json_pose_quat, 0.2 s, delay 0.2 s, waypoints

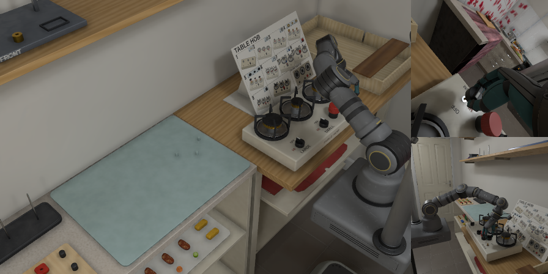R 364 -328 123, -1 -2 -100, -99 -14 1, 26, tips 12 18 105, 19 56 106, 4 55 105. Base. Camera -225 1034 1159, 53 -53 -66, -72 -69 -3
{"arm": {"position": [0.364, -0.328, 0.123], "rotation": [0.009, 0.756, -0.655, 0.004], "gripper": 0.026, "thumb": [0.012, 0.018, 0.105], "index": [0.019, 0.056, 0.106], "middle": [0.004, 0.055, 0.105]}, "base": [0.000, 0.000, 0.000]}

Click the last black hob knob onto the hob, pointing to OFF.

{"arm": {"position": [0.364, -0.328, 0.103], "rotation": [-0.001, 0.760, -0.650, 0.000], "gripper": 0.011, "thumb": [0.014, 0.030, 0.103], "index": [0.017, 0.047, 0.104], "middle": [0.004, 0.053, 0.104]}}
